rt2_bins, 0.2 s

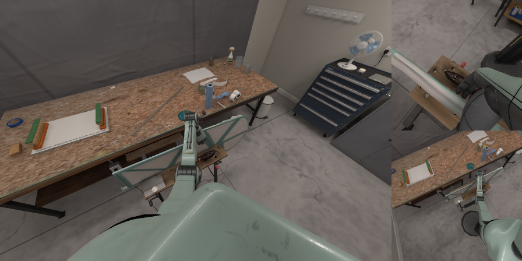R 374 -625 998, 45 -48 -75, -74 27 -61, 91, tips 20 1 149, 27 111 150, 6 111 150, -16 112 145. Base. Head -60 50. Camera 69 -67 1799, 32 -55 -77, -86 -51 0

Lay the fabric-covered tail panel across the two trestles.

0 127 126 118 134 138 125 71 128 131 128 128 124 128 128 125 128 128 126 128 128 128 128 128 128
